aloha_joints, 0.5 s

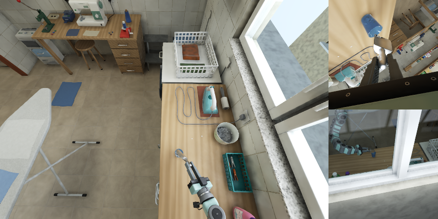R joints 55 -3 20 26 104 -33 -66, 397 -62 170, 56 71 -43, -59 70 39, 21. Torso joints 525. Base. Camera 274 34 973, 39 24 -89, 53 -85 0
[0.962, -0.055, 0.349, 0.459, 1.811, -0.567, -1.145, 0.19, 0.525, 0.000, 0.000, 0.000]

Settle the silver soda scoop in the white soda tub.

[0.970, -0.076, 0.400, 0.473, 1.880, -0.515, -0.733, 0.00, 0.526, 0.000, 0.000, 0.000]
